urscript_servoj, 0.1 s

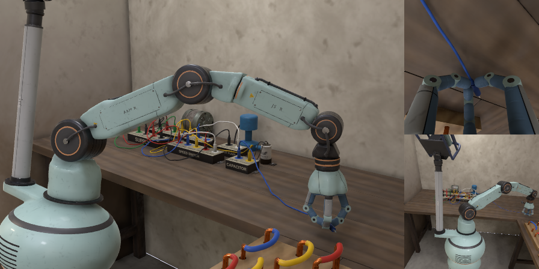R joints 66 53 53 6 66 21, 241 -632 28, -5 -9 -99, 3 -100 9, 6, tips 0 -10 130, 11 8 133, -10 -1 130. Torso joints 134. Base. Camera -758 -1103 560, 72 64 -26, 66 -75 -1
servoj([1.1560, 0.9247, 0.9278, 0.1112, 1.1432, 0.3609])
rq_move(243)
set_thumb([0.000, -0.010, 0.130])
set_index([0.011, 0.008, 0.133])
set_middle([-0.010, -0.001, 0.130])
set_torso([0.134])
set_base([0.000, 0.000, 0.0000])

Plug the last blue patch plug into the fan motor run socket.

servoj([1.1545, 0.9109, 0.9394, 0.1107, 1.1451, 0.3628])
rq_move(255)
set_thumb([0.000, -0.005, 0.127])
set_index([-0.003, -0.002, 0.122])
set_middle([0.001, 0.000, 0.122])
